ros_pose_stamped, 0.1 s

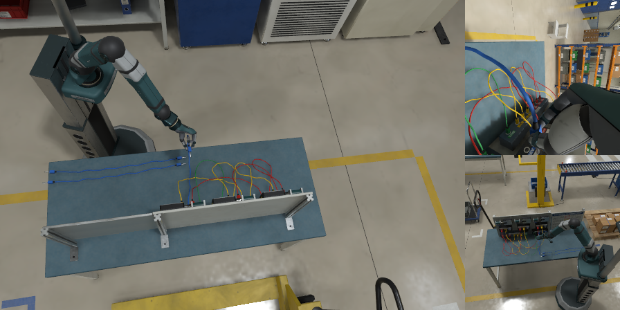R 610 -212 1208, 25 -65 -72, 88 46 -11, 1, tips 15 36 124, 16 58 125, 6 45 63. Base. Camera 773 -864 2802, 3 38 -92, 98 19 11
pose: {position: {x: 0.6103, y: -0.2116, z: 1.2076}, orientation: {x: 0.463, y: 0.802, z: -0.239, w: 0.291}}
gripper: {position: 0.0006}
thumb: {thumb_x: 0.0149, thumb_y: 0.0358, thumb_z: 0.1237}
index: {index_x: 0.0163, index_y: 0.0580, index_z: 0.1249}
middle: {middle_x: 0.0064, middle_y: 0.0449, middle_z: 0.0625}
base: {forward: 0.0000, left: 0.0000, turn_left: 0.000}

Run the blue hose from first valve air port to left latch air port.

pose: {position: {x: 0.6542, y: -0.1772, z: 1.2077}, orientation: {x: 0.432, y: 0.818, z: -0.229, w: 0.301}}
gripper: {position: 0.0000}
thumb: {thumb_x: 0.0214, thumb_y: 0.0690, thumb_z: 0.1076}
index: {index_x: 0.0221, index_y: 0.0265, index_z: 0.1078}
middle: {middle_x: 0.0063, middle_y: 0.0444, middle_z: 0.0633}
